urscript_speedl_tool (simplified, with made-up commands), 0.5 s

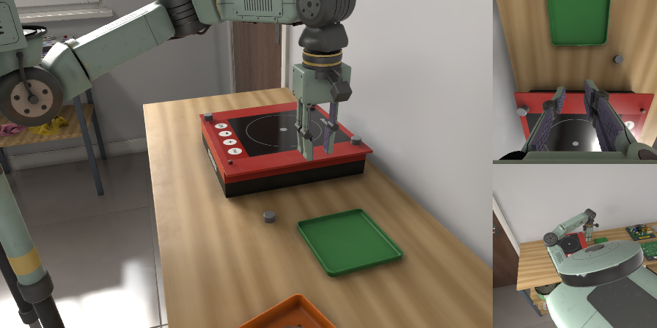R 119 332 644, 1 100 1, -96 1 -27, 33. Base. Camera 441, -2 50 87, 100 3 0

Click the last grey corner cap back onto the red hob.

speedl(in_tool([0.081, 0.164, 0.104, 0.00, 0.00, 0.00]), a=5)
rq_move(185)
set_base([0.000, 0.000, 0.000])
